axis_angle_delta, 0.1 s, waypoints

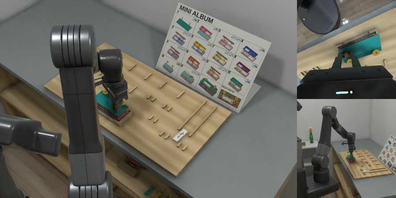R 457 100 88, 0 -1 -100, 61 79 0, 27. Camera -380 -340 1145, 63 24 -74, 35 -94 0

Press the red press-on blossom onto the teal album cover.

position: 0.0 -0.1 -0.4; rotation: 0.00 -0.10 0.99 0.5; gripper: 1.8
